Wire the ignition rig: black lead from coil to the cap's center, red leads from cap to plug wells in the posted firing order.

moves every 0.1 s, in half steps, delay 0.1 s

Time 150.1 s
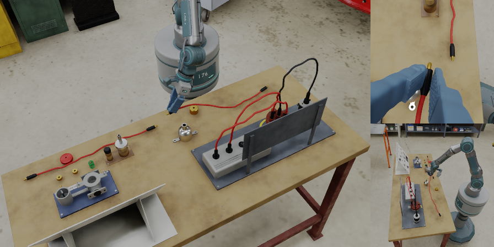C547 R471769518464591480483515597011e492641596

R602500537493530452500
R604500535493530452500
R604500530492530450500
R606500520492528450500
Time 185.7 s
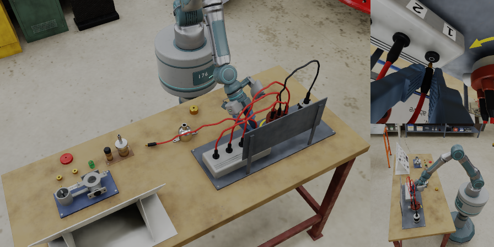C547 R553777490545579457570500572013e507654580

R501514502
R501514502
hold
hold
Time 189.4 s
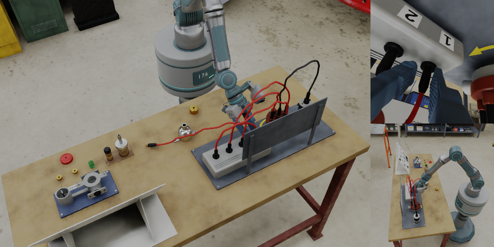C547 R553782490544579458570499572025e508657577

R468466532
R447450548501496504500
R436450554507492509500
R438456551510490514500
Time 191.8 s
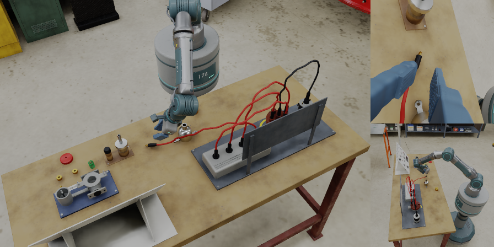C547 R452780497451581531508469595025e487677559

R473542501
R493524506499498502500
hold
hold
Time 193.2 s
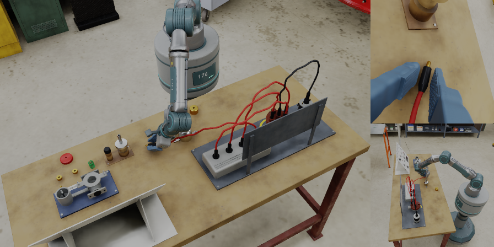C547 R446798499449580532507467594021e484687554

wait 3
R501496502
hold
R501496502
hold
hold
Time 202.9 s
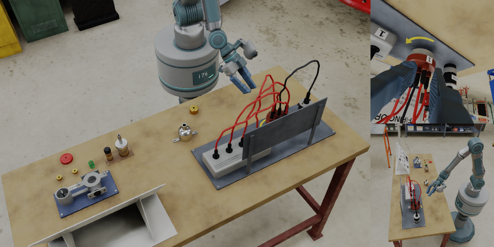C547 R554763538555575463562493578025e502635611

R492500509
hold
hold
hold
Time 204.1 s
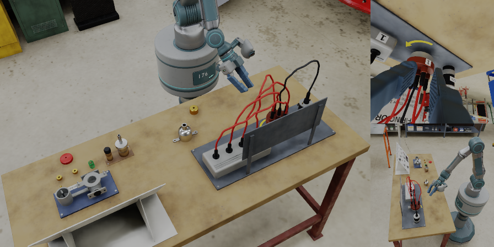C547 R553763540555575463562493578025e501634613

done
